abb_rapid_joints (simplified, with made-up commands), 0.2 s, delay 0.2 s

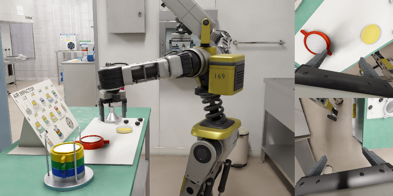R joints 136 71 -100 111 -63 115 -83, 330 -330 372, 0 0 -100, 79 61 0, 110. L joints 78 66 -85 120 -97 88 32, 368 264 118, -1 1 -100, -39 -92 0, 101. Torso joints 467. Base. Camera -503 1298 496, 54 -82 -21, -84 -55 -1
T_ROB_R: MoveAbsJ [135.5,70.9,-100.1,110.7,-63.2,115.1,-83.1], v10, fine, tool0;
T_ROB_R: g_MoveTo 110.0;
T_ROB_L: MoveAbsJ [77.6,65.9,-84.7,120.5,-97.2,87.9,31.7], v10, fine, tool0;
T_ROB_L: g_MoveTo 100.5;
Set_torso [466.7];
Set_base [0.0,0.0,0.0];

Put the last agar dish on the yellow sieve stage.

T_ROB_L: MoveAbsJ [74.2,48.1,-86.4,113.4,-102.9,87.0,42.6], v400, fine, tool0;
Set_base [0.2,0.0,0.0];
